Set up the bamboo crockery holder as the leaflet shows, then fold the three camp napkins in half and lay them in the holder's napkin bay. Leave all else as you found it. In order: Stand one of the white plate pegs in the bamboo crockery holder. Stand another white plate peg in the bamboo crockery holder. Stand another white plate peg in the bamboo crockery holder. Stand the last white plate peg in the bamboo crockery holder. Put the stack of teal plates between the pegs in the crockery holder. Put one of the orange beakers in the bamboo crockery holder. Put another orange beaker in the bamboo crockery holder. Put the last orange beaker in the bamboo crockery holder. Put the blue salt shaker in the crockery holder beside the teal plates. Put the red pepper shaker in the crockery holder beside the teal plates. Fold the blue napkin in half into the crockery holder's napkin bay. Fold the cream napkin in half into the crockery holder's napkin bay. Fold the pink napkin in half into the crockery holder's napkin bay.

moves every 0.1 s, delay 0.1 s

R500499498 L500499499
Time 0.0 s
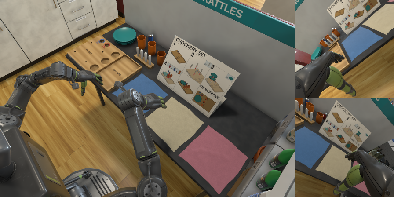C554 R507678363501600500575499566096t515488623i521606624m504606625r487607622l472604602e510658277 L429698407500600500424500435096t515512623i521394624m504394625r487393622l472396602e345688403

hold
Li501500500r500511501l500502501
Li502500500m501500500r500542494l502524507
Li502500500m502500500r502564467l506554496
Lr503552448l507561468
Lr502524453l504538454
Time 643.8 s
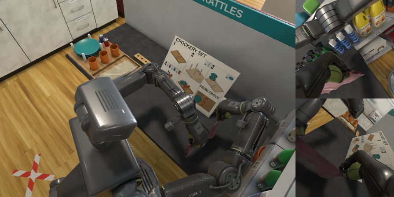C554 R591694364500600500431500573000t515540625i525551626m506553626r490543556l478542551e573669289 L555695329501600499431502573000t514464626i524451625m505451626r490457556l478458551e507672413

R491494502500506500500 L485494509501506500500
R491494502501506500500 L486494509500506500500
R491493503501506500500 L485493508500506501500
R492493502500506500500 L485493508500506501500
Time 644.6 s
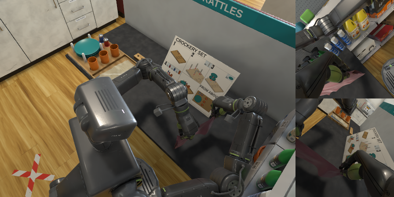C554 R585689366500600500445500583000t515540625i526551626m506553626r490543556l478542551e574670284 L544690337501600499445501583000t514464626i524451625m505451626r490457556l478458551e500671420

R495495501500503500500 L492496504501503500500
R496496501500502500500 L493497503501502500500
R497497500501502500500 L495498503500502500500
R498498500 L496498502
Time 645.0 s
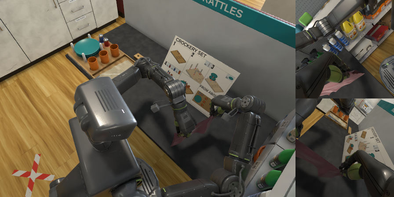C554 R583688366500600500448499585000t515540625i526551626m506553626r490543556l478542551e574670283 L542689338501600500448500585000t514464626i524451625m505451626r490457556l478458551e499671421

hold
hold
hold
hold
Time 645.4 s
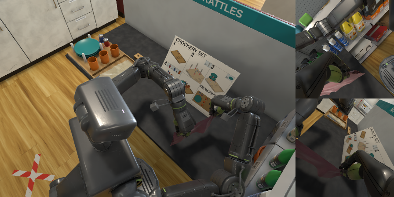C554 R583688366500600501448499586000t515540625i526551626m506553626r490543556l478542551e574671283 L541689339500600500448500586000t514464626i524451625m505451626r490457556l478458551e498671422

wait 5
R499499499
L500499500
R499499499
hold
hold
B500502500
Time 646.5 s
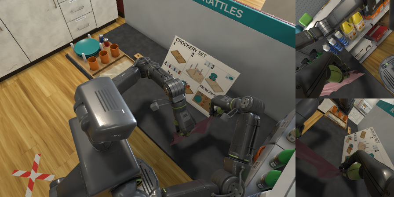C554 R583688366500600501448499586000t515540625i526551626m506553626r490543556l478542551e574671283 L542689339500600500448500585000t514464626i524451625m505451626r490457556l478458551e498671422

B499507502
B497515505
B495524507
R496498503 B493532509
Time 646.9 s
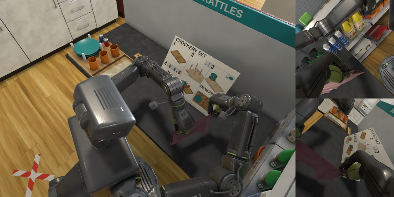C554 R579688371499600501447499585000t515540625i526551626m506553626r490543556l478542551e571671289 L538689344500600500447500585000t514464626i524451625m505451626r490457556l478458551e493671427

B491540512
B490546514
B489552515
B488557517
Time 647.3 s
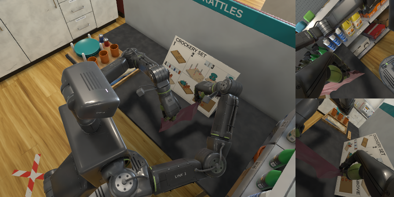C554 R566688389500600501444499583000t515540625i526551626m506553626r490543556l478542551e563671303 L526689360500600500444500583000t514464626i524451625m505451626r490457556l478458551e481671438

B487561518
B486564519
B486566520
B486567521
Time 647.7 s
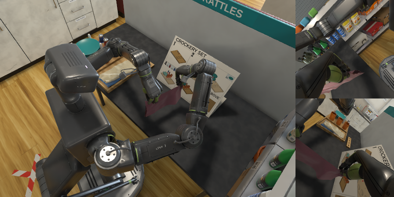C554 R541688418500600501439499579000t515540625i526551626m506553626r490543556l478542551e541671335 L502689387500600500439500579000t514464626i524451625m505451626r490457556l478458551e451671465

B485568521
B485567520
B486565519
B487562518
